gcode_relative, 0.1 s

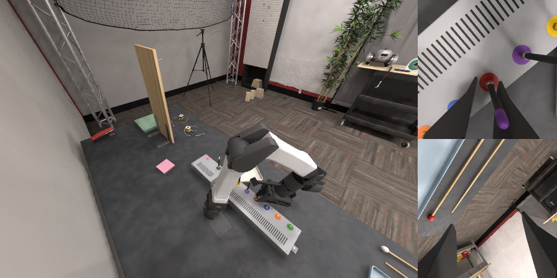R 363 -298 176, 74 4 -67, 37 81 46, 75. L 242 212 65, -22 23 -95, 69 72 2, 24. Camera -112 70 656, 44 63 -64, 82 -57 0

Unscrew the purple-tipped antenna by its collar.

T2 G91 G1 X-0.5 Y0.0 Z0.4 A-0.1 B0.2 C-10.8 S23.8
